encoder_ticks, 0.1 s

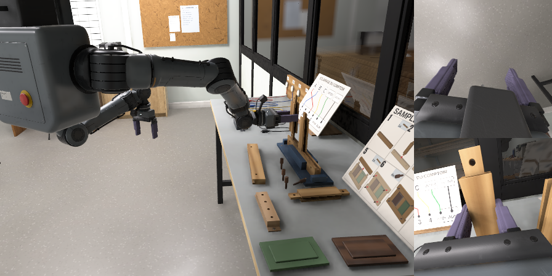R joints 83 32 -126 53 -40 -72 -12, 714 -549 155, 55 -84 0, -84 -55 0, 45. L joints 23 -9 -9 87 -14 -112 25, 533 103 35, 0 0 -100, 0 -100 0, 94. Torso joints 417. Base. Camera -568 -884 578, 80 47 -37, 50 -87 -4
2987,2406,610,2646,1597,1226,1908,45,2305,1940,1943,3038,1888,779,2336,94,417,0,0,2048

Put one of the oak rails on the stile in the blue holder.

2979,2401,608,2634,1604,1229,1907,36,2305,1940,1943,3038,1888,780,2336,94,417,0,0,2048
